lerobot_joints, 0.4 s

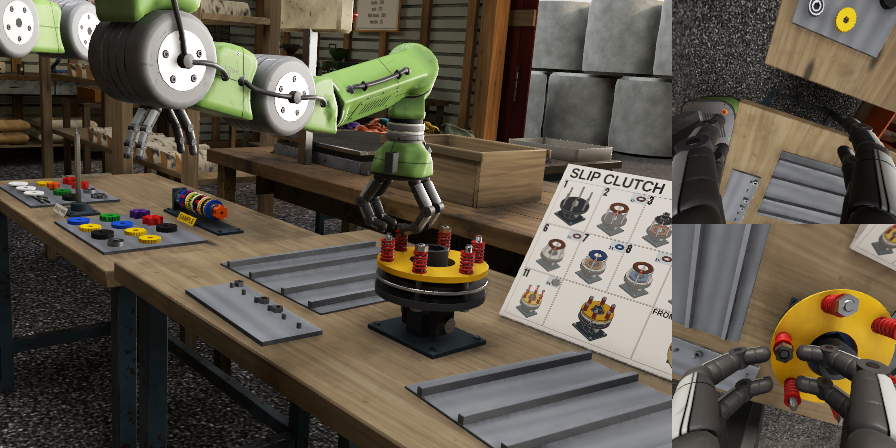R joints 8 4 62 37 134 128 -147, 563 -266 978, 0 0 -100, 5 -100 0, 24, tips 18 -20 131, 18 20 131, -18 19 131, -18 -20 131. L joints 15 38 39 23 136 125 -60, 645 348 1035, 0 0 -100, 100 -3 0, 126, tips 19 74 147, 18 -74 147, -18 -74 146, -18 74 147. Torso joints 819. Base. Camera -482 -799 1250, 83 52 -22, 54 -84 6
{"right_j1.pos": 8.1, "right_j2.pos": 3.8, "right_j3.pos": 61.7, "right_j4.pos": 37.0, "right_j5.pos": 133.9, "right_j6.pos": 128.3, "right_j7.pos": -146.9, "right_grip.pos": 19, "right_thumb_x.pos": 18.1, "right_thumb_y.pos": -20.0, "right_thumb_z.pos": 130.7, "right_index_x.pos": 18.4, "right_index_y.pos": 20.2, "right_index_z.pos": 131.0, "right_middle_x.pos": -18.4, "right_middle_y.pos": 19.3, "right_middle_z.pos": 130.7, "right_ring_x.pos": -18.4, "right_ring_y.pos": -19.8, "right_ring_z.pos": 130.5, "left_j1.pos": 15.0, "left_j2.pos": 37.8, "left_j3.pos": 39.1, "left_j4.pos": 23.3, "left_j5.pos": 136.4, "left_j6.pos": 124.7, "left_j7.pos": -60.3, "left_grip.pos": 100, "left_thumb_x.pos": 18.5, "left_thumb_y.pos": 73.6, "left_thumb_z.pos": 146.8, "left_index_x.pos": 18.4, "left_index_y.pos": -74.1, "left_index_z.pos": 146.8, "left_middle_x.pos": -18.4, "left_middle_y.pos": -74.4, "left_middle_z.pos": 146.4, "left_ring_x.pos": -18.4, "left_ring_y.pos": 74.1, "left_ring_z.pos": 146.7, "t1.pos": 819.4, "forward.pos": 0.0, "left.pos": 0.0, "turn_left.pos": 0.0}

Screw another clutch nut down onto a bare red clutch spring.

{"right_j1.pos": 8.3, "right_j2.pos": 3.8, "right_j3.pos": 62.4, "right_j4.pos": 35.9, "right_j5.pos": 134.0, "right_j6.pos": 128.0, "right_j7.pos": -152.7, "right_grip.pos": 19, "right_thumb_x.pos": 18.1, "right_thumb_y.pos": -19.9, "right_thumb_z.pos": 130.8, "right_index_x.pos": 18.4, "right_index_y.pos": 20.1, "right_index_z.pos": 131.1, "right_middle_x.pos": -18.4, "right_middle_y.pos": 19.4, "right_middle_z.pos": 130.8, "right_ring_x.pos": -18.4, "right_ring_y.pos": -19.1, "right_ring_z.pos": 130.8, "left_j1.pos": 15.0, "left_j2.pos": 37.8, "left_j3.pos": 39.2, "left_j4.pos": 23.3, "left_j5.pos": 136.4, "left_j6.pos": 124.8, "left_j7.pos": -60.4, "left_grip.pos": 100, "left_thumb_x.pos": 18.3, "left_thumb_y.pos": 72.8, "left_thumb_z.pos": 147.6, "left_index_x.pos": 18.4, "left_index_y.pos": -73.4, "left_index_z.pos": 147.0, "left_middle_x.pos": -18.4, "left_middle_y.pos": -74.5, "left_middle_z.pos": 146.3, "left_ring_x.pos": -18.4, "left_ring_y.pos": 74.6, "left_ring_z.pos": 146.2, "t1.pos": 819.4, "forward.pos": -0.2, "left.pos": -0.1, "turn_left.pos": 0.0}
